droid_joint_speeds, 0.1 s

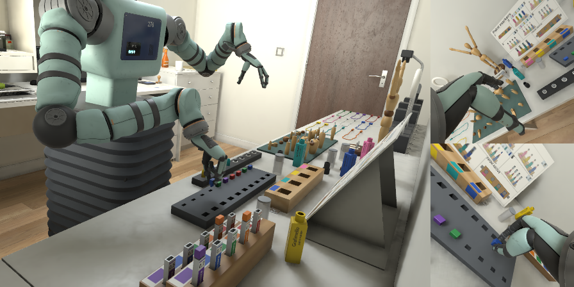R joints 26 37 -40 118 43 -107 98, 442 -171 72, 0 0 -100, 98 -18 0, 0, tips 13 31 104, 14 49 105, 5 37 55. L joints 6 62 16 143 97 -116 79, 359 332 266, 0 0 -100, -100 0 0, 81, tips 13 10 103, 18 -89 104, 3 -90 105. Torso joints 271. Base. Camera 722 -863 396, -36 89 -29, 91 40 10

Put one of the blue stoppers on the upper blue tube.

[0.00, 0.48, 0.35, -0.14, 0.29, 0.52, -0.47, 1.00, 0.000, 0.000, 0.000, 0.000, 0.000, 0.000, 0.000, 0.000, 0.000, -0.01, -0.01, 0.01, 0.00, 0.00, 0.00, -0.01, 0.00, 0.000, 0.000, 0.000, 0.000, 0.000, 0.000, 0.000, 0.000, 0.000, 0.000, 0.000, 0.000, 0.00]
